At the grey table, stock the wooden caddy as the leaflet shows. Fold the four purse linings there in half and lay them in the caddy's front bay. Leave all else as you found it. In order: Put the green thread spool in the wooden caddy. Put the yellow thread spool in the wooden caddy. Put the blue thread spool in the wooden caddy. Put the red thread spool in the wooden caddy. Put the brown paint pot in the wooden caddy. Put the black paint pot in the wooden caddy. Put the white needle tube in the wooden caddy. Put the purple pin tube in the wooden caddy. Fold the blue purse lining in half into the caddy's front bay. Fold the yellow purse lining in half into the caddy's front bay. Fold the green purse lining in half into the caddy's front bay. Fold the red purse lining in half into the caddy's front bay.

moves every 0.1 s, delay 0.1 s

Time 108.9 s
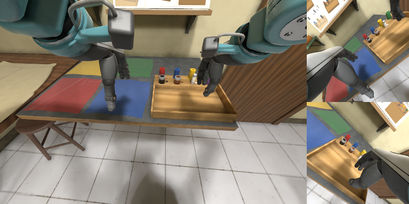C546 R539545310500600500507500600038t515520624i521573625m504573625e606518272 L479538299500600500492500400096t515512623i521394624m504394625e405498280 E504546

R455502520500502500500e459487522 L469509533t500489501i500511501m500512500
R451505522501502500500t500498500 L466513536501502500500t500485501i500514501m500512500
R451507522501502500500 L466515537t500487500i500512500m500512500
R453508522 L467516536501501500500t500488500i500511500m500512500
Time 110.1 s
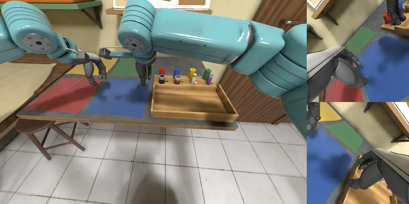C546 R493557334500600500512499599044t515517625i521576625m504576625e560517288 L446558337500600501488501401045t515484625i521424626m504424625e383522272 E504546

R488535515 L485530521i500498500m500499500e498510500
R492534509 L488531517e500511502
R496530504 L494530510
R499523501 L498524504
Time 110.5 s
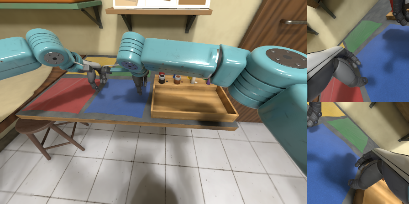C546 R488571340500600501512499599044t515517625i521576625m504576625e554525290 L440570346500600501488501401043t515482624i521424625m504424625e382527272 E504546

R500518500 L500518500
R500513501 L500513500
R500507500 L500507500
hold
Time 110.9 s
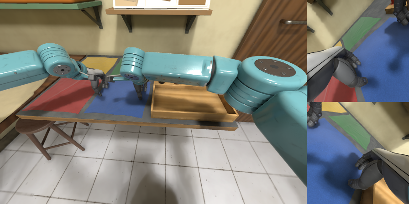C546 R488579341500600501512499599044t515517625i521576625m504576625e554530290 L439579347500600501488501401044t515482624i521424625m504423625e382530272 E504546

hold
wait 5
L500500501
R500501500 L500502501
R500503500 L500503500
